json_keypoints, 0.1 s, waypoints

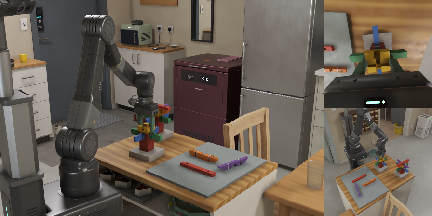R 484 165 139, 0 0 -100, -26 96 0, 57. Base. Camera -535 -1278 770, 58 76 -29, 79 -61 -1
{"arm": {"points": [484.4, 165.1, 259.0, 494.6, 127.7, 139.1, 474.3, 201.9, 138.9]}, "base": [0.0, 0.0, 0.000]}

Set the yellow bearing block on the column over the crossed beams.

{"arm": {"points": [484.6, 164.3, 259.3, 496.2, 121.2, 139.1, 472.9, 208.0, 139.4]}, "base": [0.4, -0.5, 0.000]}
